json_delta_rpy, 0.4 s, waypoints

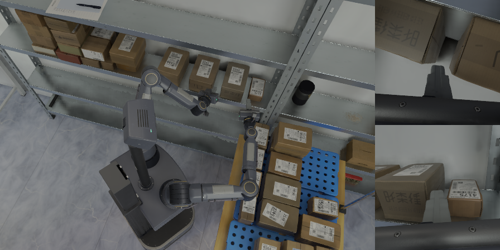R 708 6 1125, 63 77 0, 77 -63 1, 0. L 597 183 1138, 86 37 -33, -47 85 -26, 0. Base. Camera -188 -537 2583, 31 38 -87, 80 -60 2

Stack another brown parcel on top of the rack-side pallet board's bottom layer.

{"right": {"position": {"x": 5.8, "y": 20.3, "z": -12.2}, "rotation": {"roll": 1.9, "pitch": -2.0, "yaw": -1.5}}, "left": {"position": {"x": 5.8, "y": -7.8, "z": -21.0}, "rotation": {"roll": 9.7, "pitch": 4.7, "yaw": -2.2}}}
